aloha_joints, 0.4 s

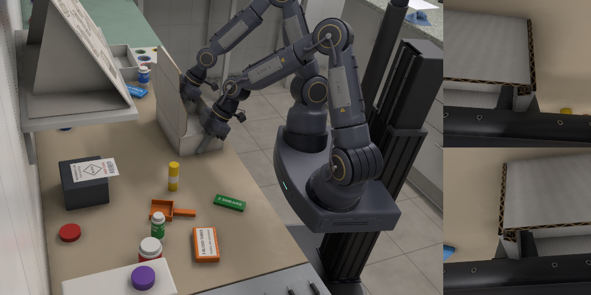R joints -5 24 -16 111 3 16 -32, 516 -251 23, 47 13 -87, -28 96 0, 9. L joints -75 55 -44 104 -9 30 66, 450 -36 21, 46 14 -88, -29 96 0, 9. Torso joints 399. Base. Camera 618 1041 826, -18 -79 -59, -98 14 11
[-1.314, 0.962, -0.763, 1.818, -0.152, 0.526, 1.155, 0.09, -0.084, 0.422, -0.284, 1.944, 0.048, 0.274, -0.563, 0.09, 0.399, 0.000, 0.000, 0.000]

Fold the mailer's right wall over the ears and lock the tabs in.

[-1.334, 0.990, -0.782, 1.831, -0.159, 0.497, 1.179, 0.07, -0.030, 0.443, -0.235, 1.964, 0.072, 0.221, -0.605, 0.07, 0.397, 0.000, 0.000, 0.000]
